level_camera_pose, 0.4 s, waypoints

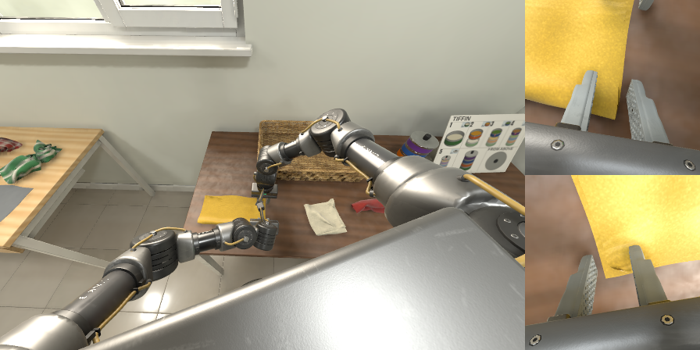R 4 768 409, -5 100 1, -100 -5 5, 33. L 4 765 310, -2 82 57, 100 6 -5, 31. Base. Camera 786, 0 81 59, 100 0 0
R501692352495600501400495505033 L501691327498582557600506495031 B500500500

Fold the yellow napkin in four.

R501694352495600501400495505033 L501693328498582557600506495031
